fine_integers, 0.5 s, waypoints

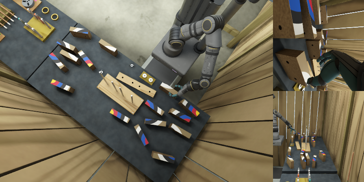R 321 186 136, 2 -64 -77, 100 3 0, 54, tips 13 6 105, 18 73 106, 3 72 105. Base. Camera 658 127 1296, -15 -11 -98, -61 79 0
32104,18551,13574,17905,18386,-6532,5402,1301,589,10456,1775,7262,10563,344,7241,10534,0,0,0

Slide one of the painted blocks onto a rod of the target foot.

31949,18397,10687,17906,18386,-6533,5398,1312,554,10455,1771,7282,10562,345,7261,10536,0,1,0
